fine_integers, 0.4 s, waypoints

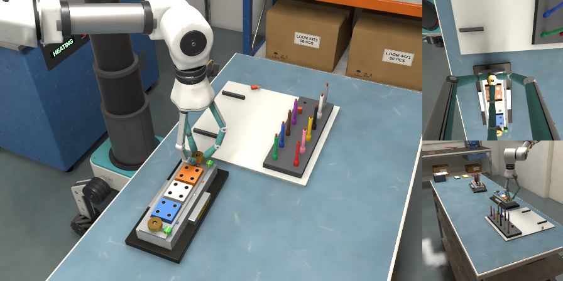R 486 -335 74, 0 0 -100, 85 -53 0, 21, tips 0 -17 199, 14 8 199, -16 8 199. Base. Camera 868 -935 754, -37 64 -67, 89 46 -5
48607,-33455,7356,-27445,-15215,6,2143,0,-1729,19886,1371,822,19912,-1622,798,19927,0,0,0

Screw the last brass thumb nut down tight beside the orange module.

48586,-33610,7422,-31440,1195,54,682,0,-675,19546,-29,422,19412,-222,-102,19427,2,-1,1
